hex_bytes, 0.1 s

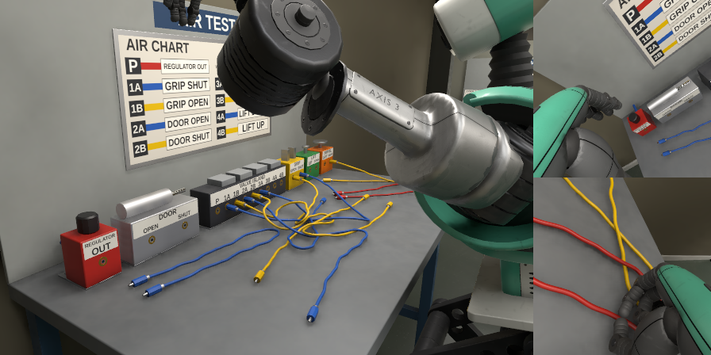R 542 408 1288, -7 100 -1, -25 -1 97, 0, tips 18 38 107, 19 54 109, 6 43 74, -10 40 66, -21 39 60. L -80 -83 654, 0 100 0, 83 0 -56, 96, tips 15 12 123, 21 -106 124, 4 -106 125, -13 -107 122, -28 -104 102. Base. Camera 404, 0 27 96, 100 0 0

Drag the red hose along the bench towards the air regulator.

8047FF7B3800800800FFF8078417E180E7BD7D78017FF7E48008007ED7F88017ED800800800800800800000800800800800800800800800800800800800800800800800800800
